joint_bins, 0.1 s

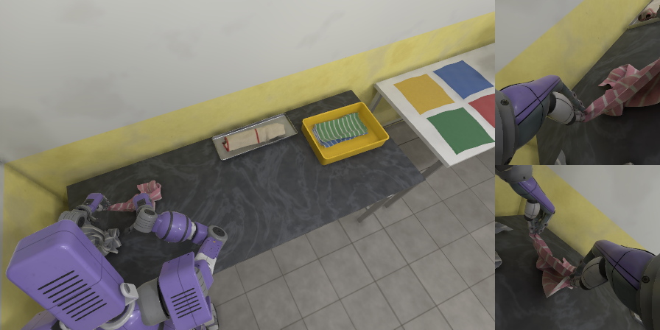R joints 54 24 -40 128 10 -96 42, 484 -63 163, 20 2 -98, 97 13 20, 0, tips 15 39 125, 22 48 125, 3 47 125, -13 47 121. L joints 54 21 -23 103 29 -78 8, 576 113 125, 12 -5 -99, -92 37 -13, 0, tips 17 -39 125, 24 -52 126, 3 -49 125, -13 -47 122. Torso joints 461. Base. Camera -82 -331 1308, 45 -18 -87, -37 -93 0

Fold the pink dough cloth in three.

134 128 132 125 130 128 125 1 128 128 128 128 128 128 128 128 128 128 128 128 132 127 130 132 124 126 133 0 128 128 128 128 128 128 128 128 128 128 128 128 128 128 128 128
